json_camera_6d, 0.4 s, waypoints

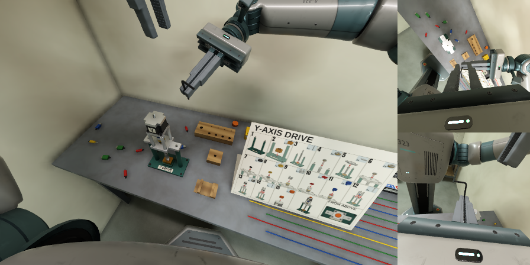R -28 -102 355, -62 77 -10, -78 -60 19, 3. L -75 -191 260, 15 49 86, 64 -71 30, 22. Base. Head 9 50. Camera 1397, 0 -64 -77
{"right": {"position": [-0.028, -0.102, 0.355], "rotation": [-0.089, -0.200, -0.976, -0.776, -0.600, 0.193], "gripper": 0.003}, "left": {"position": [-0.075, -0.191, 0.260], "rotation": [-0.756, -0.500, 0.422, 0.636, -0.713, 0.296], "gripper": 0.022}, "base": [0.000, 0.000, 0.000], "head": [0.151, 0.872]}

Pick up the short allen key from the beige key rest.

{"right": {"position": [-0.035, -0.148, 0.326], "rotation": [-0.177, -0.480, -0.859, -0.728, -0.524, 0.443], "gripper": 0.000}, "left": {"position": [-0.055, -0.182, 0.253], "rotation": [-0.728, -0.529, 0.437, 0.663, -0.704, 0.253], "gripper": 0.022}, "base": [0.000, 0.000, 0.000], "head": [0.151, 0.870]}
